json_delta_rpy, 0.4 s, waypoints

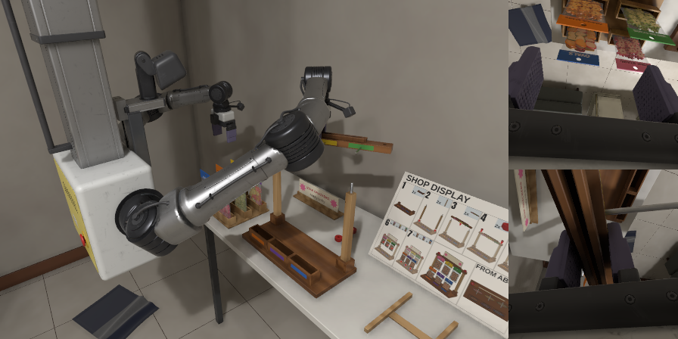R 574 -220 407, 2 -1 -100, -91 -42 -1, 29. L 518 231 304, 0 0 -100, 0 -100 0, 94. Camera -167 -934 801, 52 73 -44, 80 -59 -4

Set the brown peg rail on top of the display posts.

{"right": {"position": {"x": -16.9, "y": 40.2, "z": -52.0}, "rotation": {"roll": 0.2, "pitch": 0.8, "yaw": -22.7}, "grip": 0.18}, "left": {"position": {"x": 0.2, "y": -0.4, "z": 0.3}}}
